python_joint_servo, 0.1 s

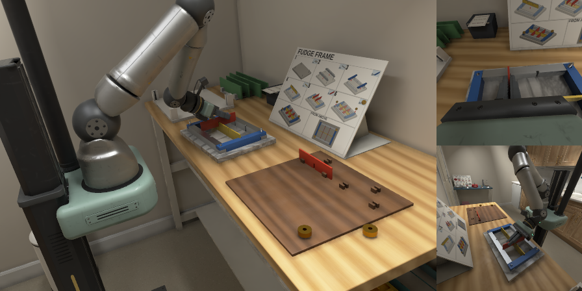R joints 5 49 52 135 44 -72 142, 491 242 72, 83 6 -55, 8 -100 0, 3. Torso joints 542. Camera 32 -884 513, 31 85 -42, 91 -39 -12
arm.servo_j([0.095, 0.858, 0.913, 2.359, 0.775, -1.264, 2.472])
arm.gripper.move(0.003)
torso.move(0.542)

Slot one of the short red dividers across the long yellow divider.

arm.servo_j([0.088, 0.874, 0.901, 2.357, 0.761, -1.273, 2.479])
arm.gripper.move(0.000)
